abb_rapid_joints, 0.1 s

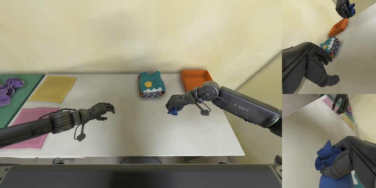R joints 39 66 -58 122 -90 54 141, 380 -166 918, 0 4 -100, 14 99 4, 15, tips 12 21 105, 18 49 105, 3 49 106, -11 43 102, -24 43 92. L joints 26 82 -66 138 23 -16 36, 353 164 919, 21 -27 -94, -60 72 -34, 36, tips 13 -15 104, 18 -63 105, 3 -64 105, -11 -64 102, -23 -65 92. Torso joints 763. Base. Head 0 54. Camera 125 0 1423, 58 0 -81, 0 -100 0
T_ROB_R: MoveAbsJ [39.4,66.1,-57.9,122.4,-90.3,54.4,141.2], vmax, fine, tool0;
T_ROB_R: g_MoveTo 15.3;
T_ROB_R: Set_thumb [11.6,21.0,104.9];
T_ROB_R: Set_index [17.6,48.6,105.4];
T_ROB_R: Set_middle [3.5,49.3,105.6];
T_ROB_R: Set_ring [-10.8,42.5,102.1];
T_ROB_R: Set_little [-23.6,43.4,92.1];
T_ROB_L: MoveAbsJ [25.5,81.8,-65.6,137.6,22.7,-16.0,36.0], vmax, fine, tool0;
T_ROB_L: g_MoveTo 35.6;
T_ROB_L: Set_thumb [12.6,-15.2,104.2];
T_ROB_L: Set_index [17.7,-63.2,105.5];
T_ROB_L: Set_middle [3.4,-63.5,105.2];
T_ROB_L: Set_ring [-10.9,-63.6,101.8];
T_ROB_L: Set_little [-22.9,-65.5,91.7];
Set_torso [762.8];
Set_base [0.0,0.0,0.0];
Set_head [-0.1,54.3];

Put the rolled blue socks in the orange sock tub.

T_ROB_R: MoveAbsJ [38.6,70.3,-55.4,118.9,-88.2,50.5,143.3], vmax, fine, tool0;
T_ROB_R: g_MoveTo 0.4;
T_ROB_R: Set_thumb [12.6,24.6,103.9];
T_ROB_R: Set_index [17.4,46.5,104.8];
T_ROB_R: Set_middle [3.5,48.3,105.3];
T_ROB_R: Set_ring [-10.7,41.9,101.8];
T_ROB_R: Set_little [-23.4,43.3,92.0];
T_ROB_L: g_MoveTo 35.5;
T_ROB_L: Set_thumb [12.5,-15.3,104.2];
T_ROB_L: Set_index [17.6,-63.2,105.5];
T_ROB_L: Set_middle [3.3,-63.8,105.0];
T_ROB_L: Set_little [-22.9,-65.1,92.2];
Set_base [-0.1,0.2,0.0];
